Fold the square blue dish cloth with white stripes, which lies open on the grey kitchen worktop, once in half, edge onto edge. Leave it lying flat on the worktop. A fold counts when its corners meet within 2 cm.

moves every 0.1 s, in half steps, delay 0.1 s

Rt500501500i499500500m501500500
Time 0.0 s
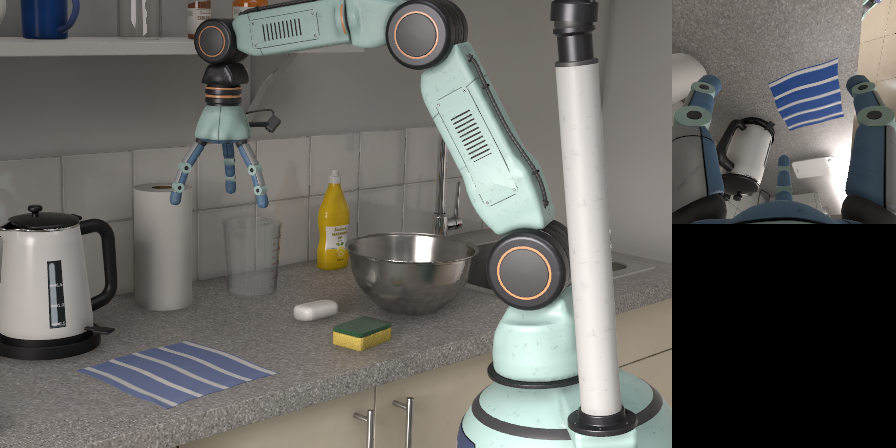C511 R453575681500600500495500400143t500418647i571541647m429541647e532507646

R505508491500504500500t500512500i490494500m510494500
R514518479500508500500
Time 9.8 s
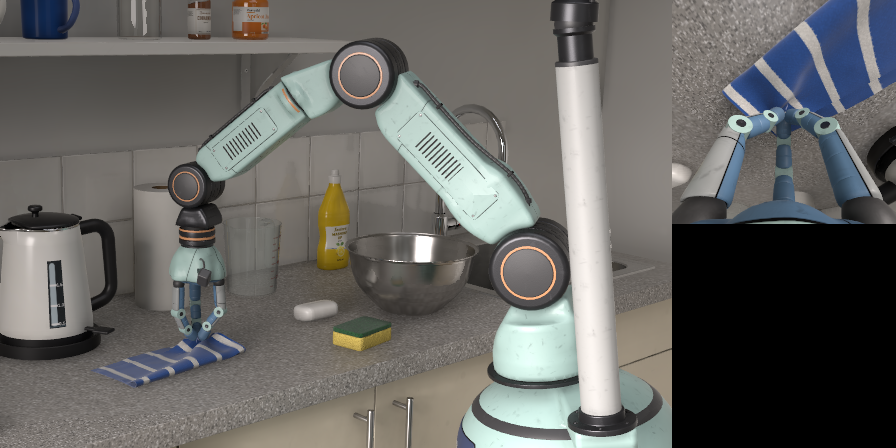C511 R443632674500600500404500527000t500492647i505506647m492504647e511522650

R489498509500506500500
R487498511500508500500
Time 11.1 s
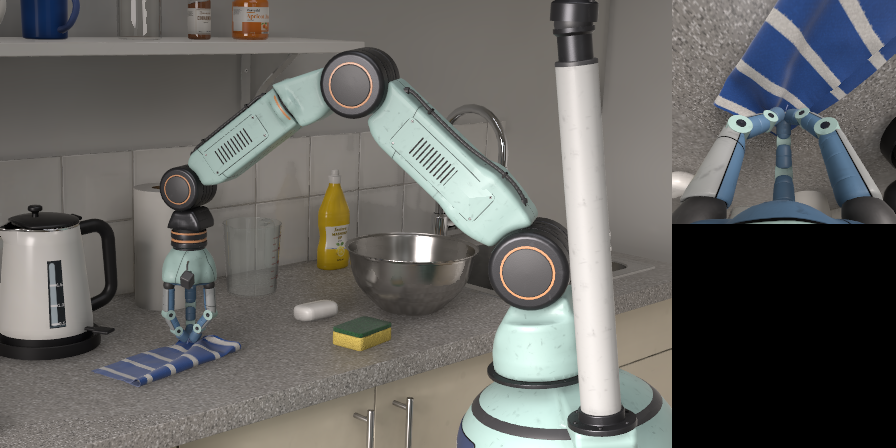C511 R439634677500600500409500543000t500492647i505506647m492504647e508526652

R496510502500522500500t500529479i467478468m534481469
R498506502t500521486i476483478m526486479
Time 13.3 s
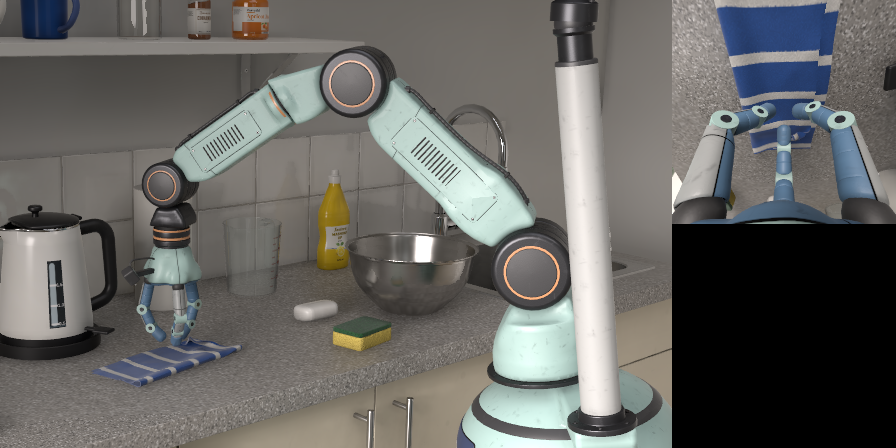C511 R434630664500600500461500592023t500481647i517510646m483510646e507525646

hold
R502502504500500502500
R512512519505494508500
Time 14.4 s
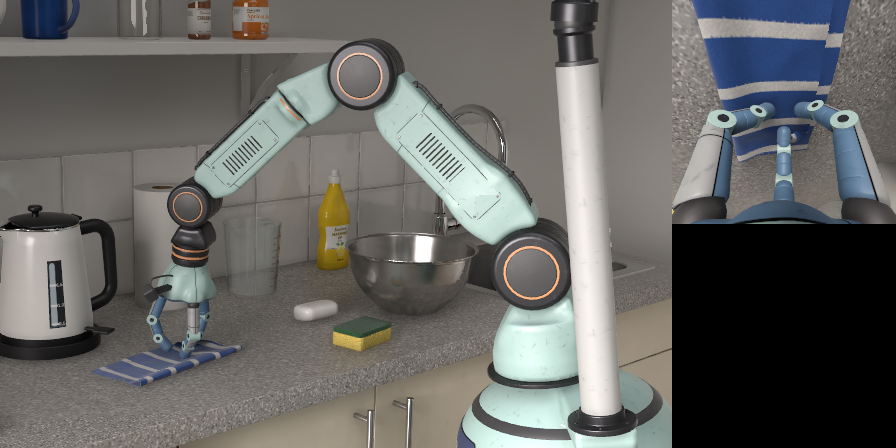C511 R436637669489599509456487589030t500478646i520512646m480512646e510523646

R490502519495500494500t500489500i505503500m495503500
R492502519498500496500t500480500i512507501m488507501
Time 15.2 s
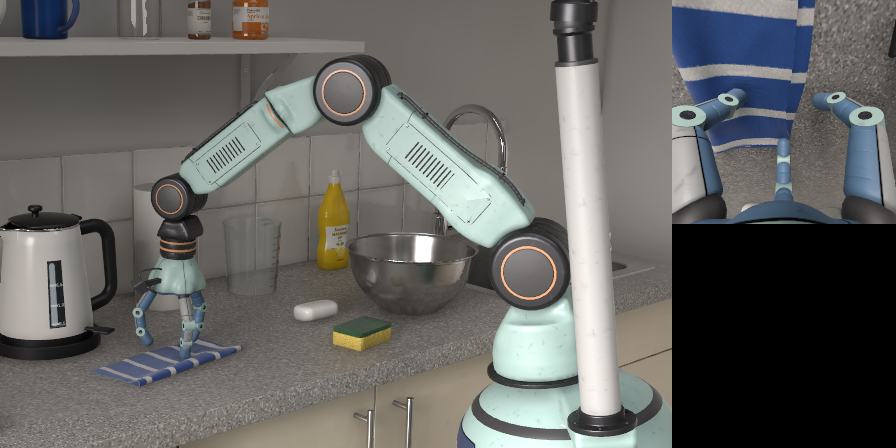C511 R433637677495600504455495589084t500443645i540523647m461522647e505529652

R490500517498500500500t500500501i507504500m488508499
R492500517498500500500t500496502i514508500m479513498
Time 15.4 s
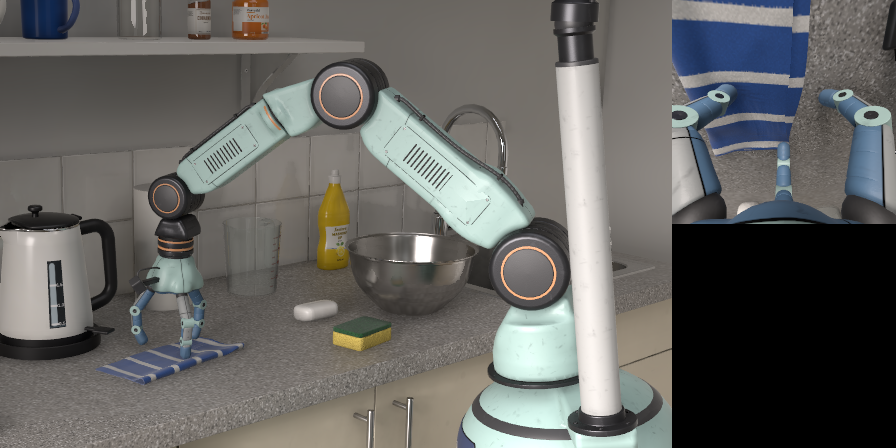C511 R432637679496600504455495589101t500433644i547527647m453527647e504531653

R492500519t500505502i506503500m488508498
R491490515t500495501i510506499m491505499
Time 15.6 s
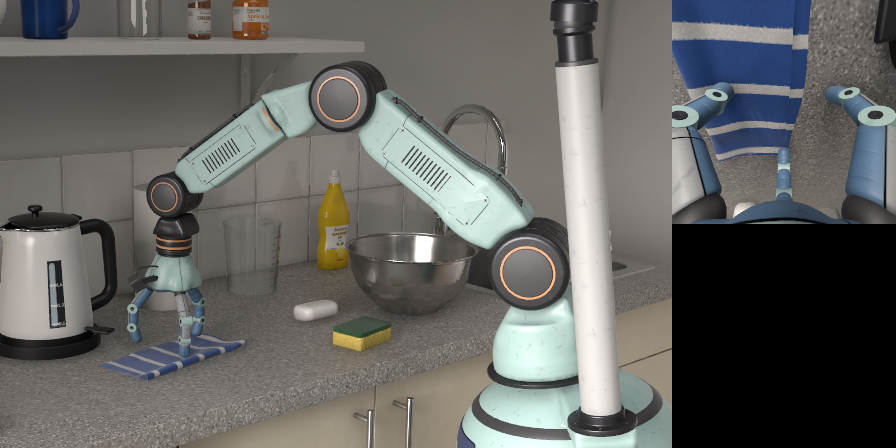C511 R431637681496600503455496589115t500432646i553531647m443533646e503532654

R495480509500500498500t500498500i504502499m502499500
R498466502498500496500t500486500i513508499m493503501
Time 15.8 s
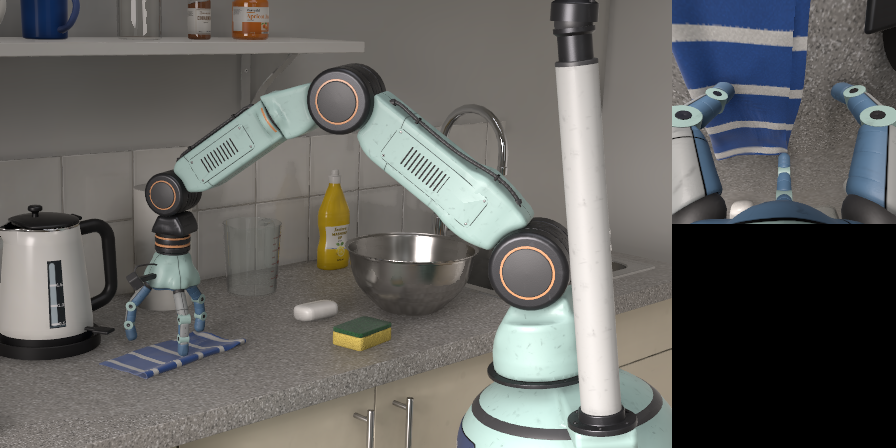C511 R430636683497600503455496589125t500432646i558533647m435538645e503533655

R498454500495500494500t500489500m494503501
R501442494495500494500
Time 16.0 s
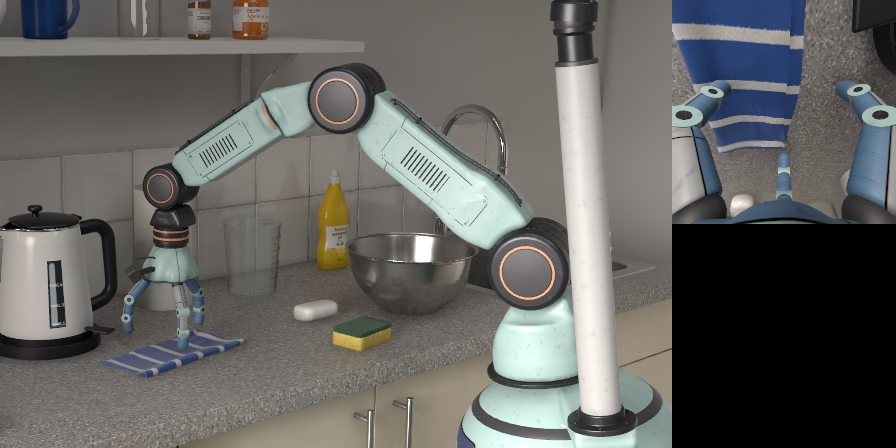C511 R430633683498600502455497589133t500426647i563536647m434538646e504532655

R504436483i502501500
R507434471
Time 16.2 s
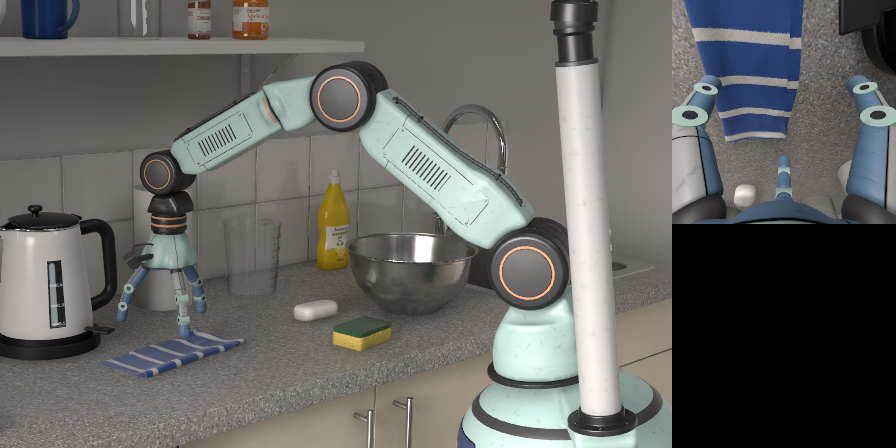C511 R430627683500600500455500589143t500418646i571541646m429541646e504531655

R510442461
R511446453
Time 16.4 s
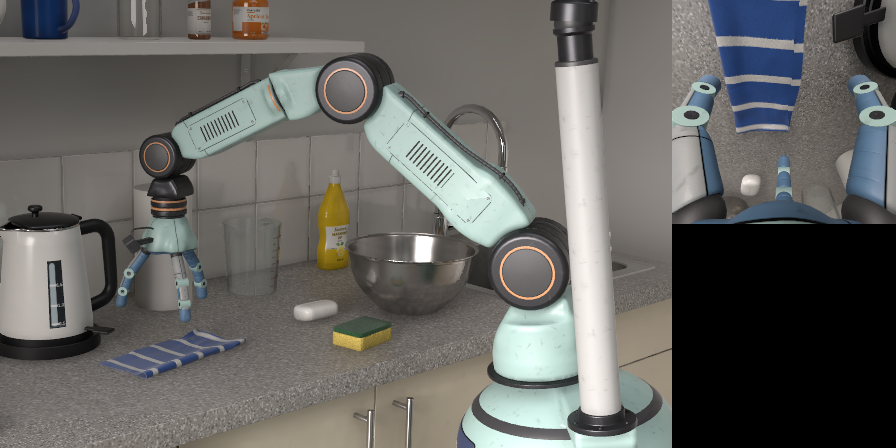C511 R431619680500600500455500589143t500418646i571541646m429541646e507527653

R513450448
R515456446
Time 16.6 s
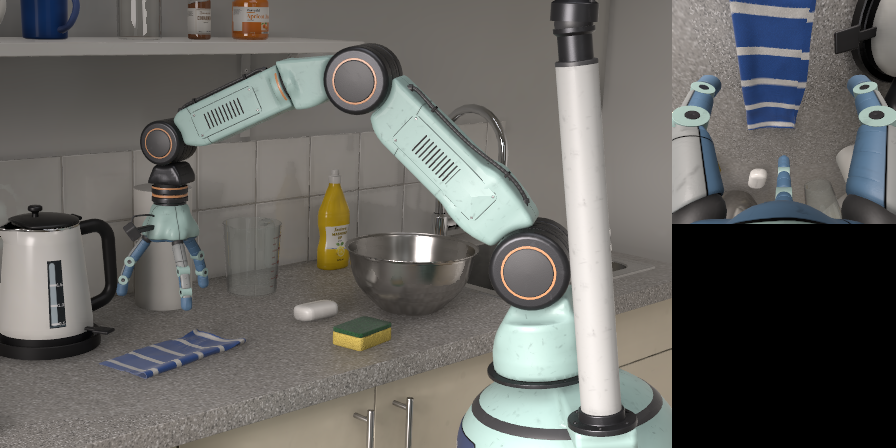C511 R432613675500600500455500589143t500418646i571541646m429541646e510524650

R515460444
R513470450
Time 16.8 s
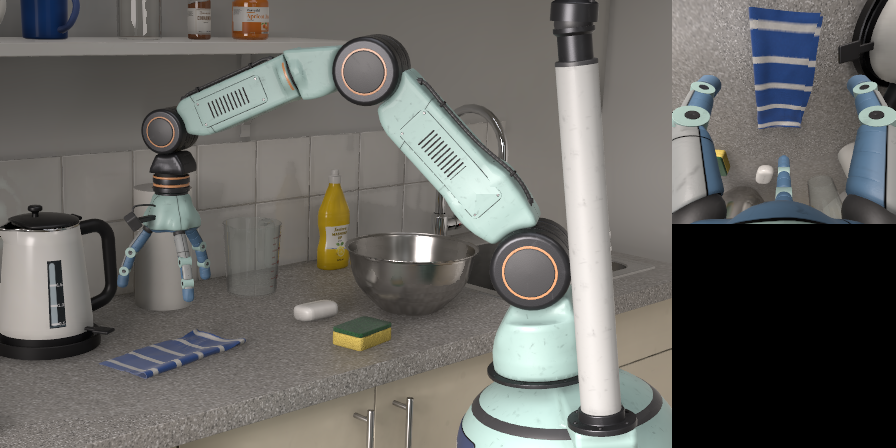C511 R434609669500600500455500589143t500418646i571541646m429541646e513520647

R510478463
R504490480
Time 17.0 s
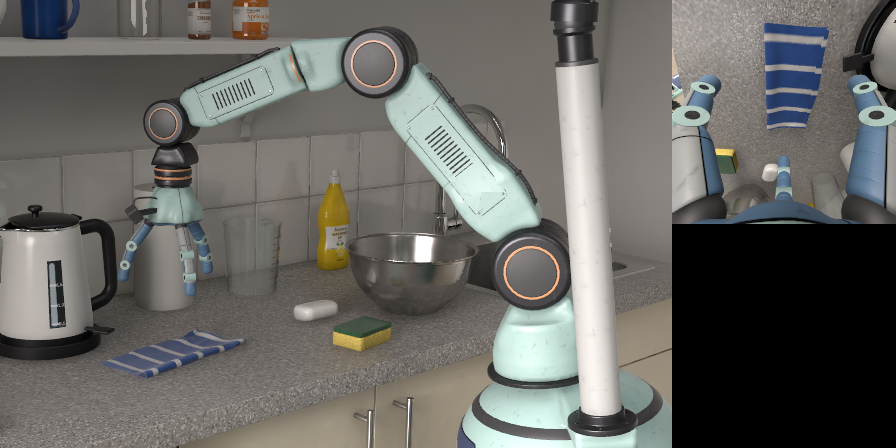C511 R435605663500600500455500589143t500418646i571541646m429541646e515517644

hold
hold
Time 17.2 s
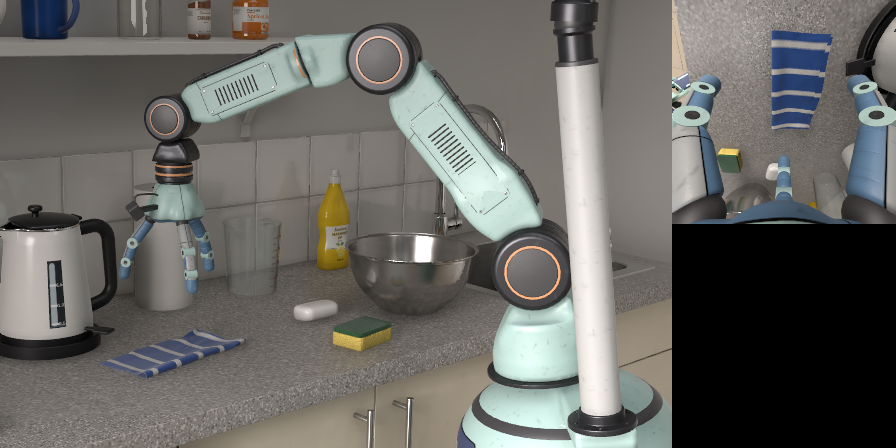C511 R436604661500600500455500589143t500418646i571541646m429541646e516516643

R500500500
hold
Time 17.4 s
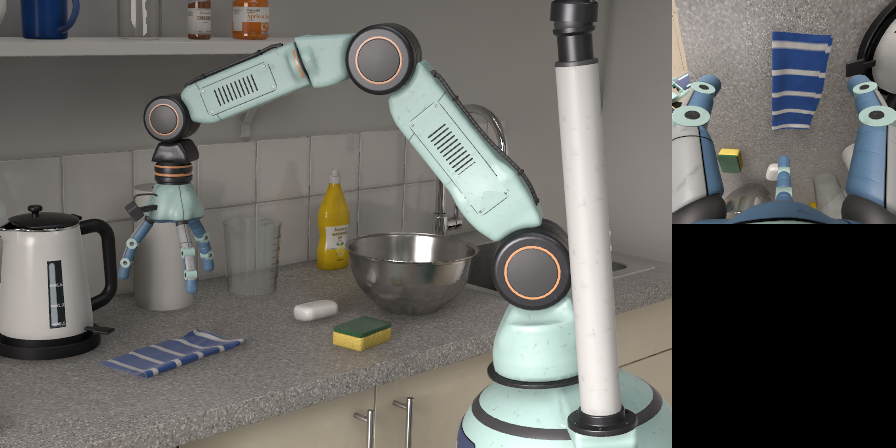C511 R436604661500600500455500589143t500418646i571541646m429541646e516517643

hold
hold
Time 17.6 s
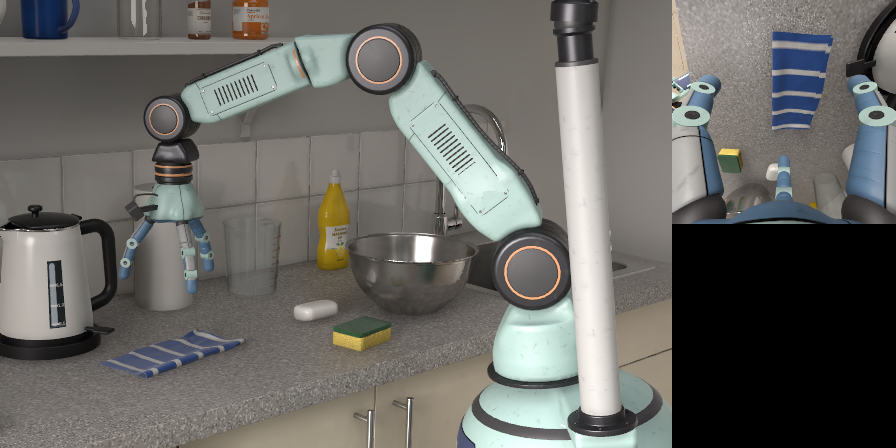C511 R436604660500600500455500589143t500418646i571541646m429541646e516516643

hold
hold
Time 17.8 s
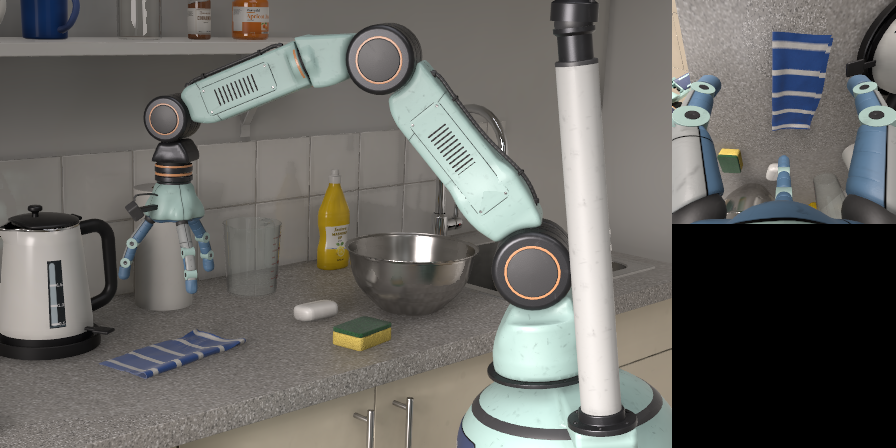C511 R436604660500600500455500589143t500418646i571541646m429541646e516516643

hold
hold
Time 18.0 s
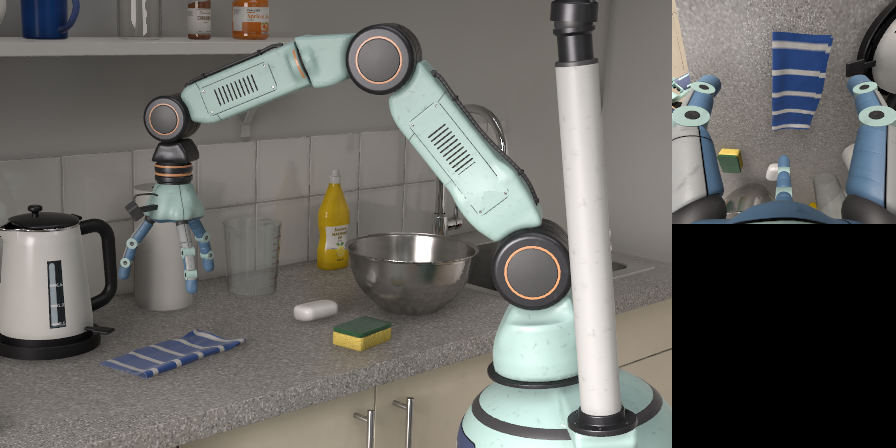C511 R436604660500600500455500589143t500418646i571541646m429541646e516516643

done
